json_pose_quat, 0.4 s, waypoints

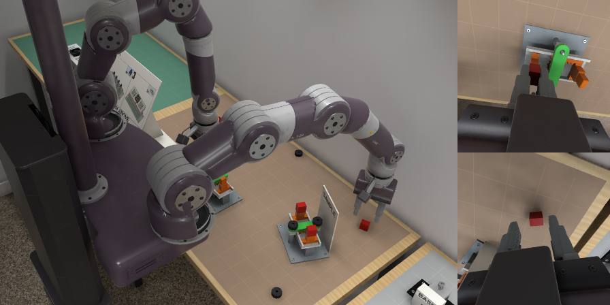R 571 -291 57, 0 1 -100, 47 -88 -1, 45. L 315 92 99, 0 0 -100, -1 -100 0, 15. Base. Camera -259 -756 1001, 47 60 -65, 80 -60 1
{"right": {"position": [0.571, -0.291, 0.057], "rotation": [0.004, -0.971, -0.240, 0.002], "gripper": 0.045}, "left": {"position": [0.315, 0.092, 0.099], "rotation": [0.000, 1.000, -0.005, 0.001], "gripper": 0.015}, "base": [0.000, 0.000, 0.000]}

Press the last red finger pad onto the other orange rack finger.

{"left": {"position": [0.315, 0.092, 0.096], "rotation": [0.001, 1.000, -0.006, 0.001], "gripper": 0.030}}
